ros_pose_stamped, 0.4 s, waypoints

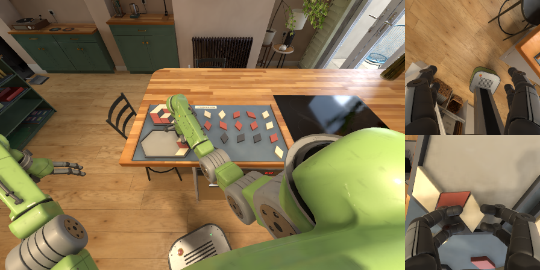R 596 -138 32, 0 0 -100, 100 8 0, 28, tips 18 -23 131, 18 21 131, -18 21 131, -18 -22 131. L 508 382 153, 0 0 -100, 29 -96 0, 126, tips 18 74 147, 18 -74 147, -18 -74 147, -18 74 147. Base. Head -25 53. Camera 102 -30 713, 55 -25 -80, -42 -91 0
right_pose: {position: {x: 0.5956, y: -0.1384, z: 0.0324}, orientation: {x: -0.679, y: -0.734, z: 0.001, w: 0.002}}
right_gripper: {position: 0.0278}
right_thumb: {thumb_x: 0.0180, thumb_y: -0.0231, thumb_z: 0.1308}
right_index: {index_x: 0.0184, index_y: 0.0206, index_z: 0.1314}
right_middle: {middle_x: -0.0184, middle_y: 0.0209, middle_z: 0.1315}
right_ring: {ring_x: -0.0184, ring_y: -0.0225, ring_z: 0.1313}
left_pose: {position: {x: 0.5078, y: 0.3817, z: 0.1531}, orientation: {x: -0.989, y: -0.148, z: 0.000, w: 0.000}}
left_gripper: {position: 0.1261}
left_thumb: {thumb_x: 0.0184, thumb_y: 0.0740, thumb_z: 0.1466}
left_index: {index_x: 0.0184, index_y: -0.0741, index_z: 0.1465}
left_middle: {middle_x: -0.0184, middle_y: -0.0741, middle_z: 0.1465}
left_ring: {ring_x: -0.0184, ring_y: 0.0741, ring_z: 0.1465}
base: {forward: 0.0000, left: 0.0000, turn_left: 0.000}
head: {pan: -0.431, tilt: 0.918}

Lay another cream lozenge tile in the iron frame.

right_pose: {position: {x: 0.5821, y: -0.1583, z: 0.0545}, orientation: {x: -0.657, y: -0.754, z: 0.001, w: 0.001}}
right_gripper: {position: 0.0472}
right_thumb: {thumb_x: 0.0180, thumb_y: -0.0318, thumb_z: 0.1308}
right_index: {index_x: 0.0184, index_y: 0.0316, index_z: 0.1304}
right_middle: {middle_x: -0.0184, middle_y: 0.0319, middle_z: 0.1306}
right_ring: {ring_x: -0.0184, ring_y: -0.0314, ring_z: 0.1304}
left_pose: {position: {x: 0.5076, y: 0.3819, z: 0.1531}, orientation: {x: -0.989, y: -0.148, z: 0.001, w: 0.000}}
base: {forward: 0.0001, left: 0.0001, turn_left: 0.000}
